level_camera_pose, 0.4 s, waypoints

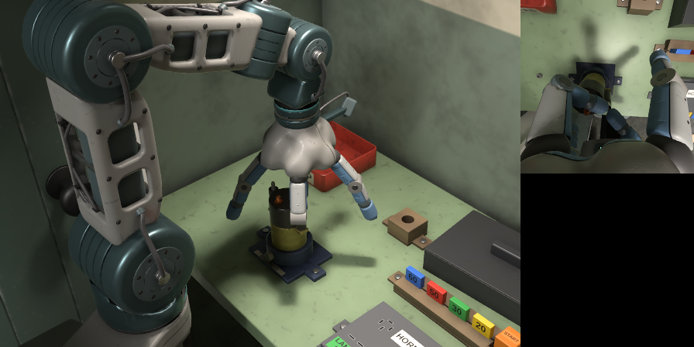R 13 660 811, -1 100 0, -8 0 -100, 4, tips 0 -11 128, 98 0 156, 0 11 127, -99 0 155. Camera 767, -4 59 81, 100 7 0
R503665453499600500492500400004t500500500i500500500m500500500r500500500

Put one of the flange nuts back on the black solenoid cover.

R503665452500600500507500400015t500492500i503500498m500507500r497500498
